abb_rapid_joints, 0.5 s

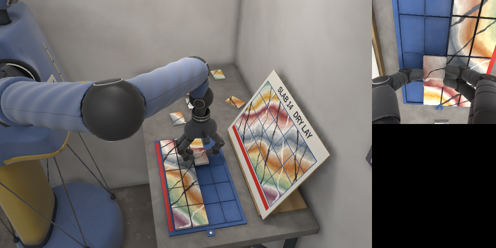R joints 124 43 -128 120 -67 14 -22, 663 -257 870, 0 0 -100, -100 -8 0, 41, tips 0 -33 159, 15 31 161, -15 31 160. Torso joints 556. Base. Camera 539 -1137 1810, 6 74 -66, 100 -10 -1
MoveAbsJ [123.9,42.7,-127.7,120.1,-66.5,14.3,-22.1], vmax, fine, tool0;
g_MoveTo 41.2;
Set_thumb [0.0,-32.5,159.1];
Set_index [15.2,31.1,160.6];
Set_middle [-15.2,31.2,160.4];
Set_torso [555.9];
Set_base [0.0,0.0,0.0];

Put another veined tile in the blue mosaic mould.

MoveAbsJ [122.7,42.7,-127.9,120.0,-66.1,13.2,-22.2], vmax, fine, tool0;
g_MoveTo 26.5;
Set_thumb [0.0,-25.0,155.7];
Set_index [15.2,24.3,157.8];
Set_middle [-15.2,24.4,157.6];
